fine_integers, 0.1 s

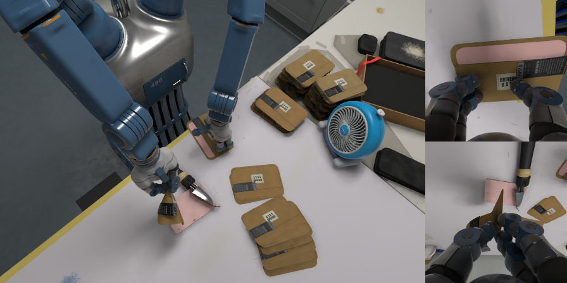R 509 -265 958, 35 1 -94, 3 100 2, 0, tips 0 -8 116, 16 12 119, -17 8 120. L 444 -4 785, -1 0 -100, -97 23 1, 41, tips 0 32 116, 15 -31 117, -16 -32 117. Camera 705 -346 1626, -27 34 -90, 69 72 6
50908,-26461,95789,420,27856,150,0,0,-835,11590,1614,1203,11852,-1658,823,11970,44430,-436,78472,19416,-24654,-112,4121,0,3241,11594,1465,-3113,11731,-1556,-3167,11706

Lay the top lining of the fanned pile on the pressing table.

47778,-30207,95080,-811,27977,313,0,0,-269,11231,1533,679,11587,-1523,419,11735,43591,-693,78226,18199,-25540,-185,4168,0,3336,11633,1494,-3022,11727,-1530,-3047,11695
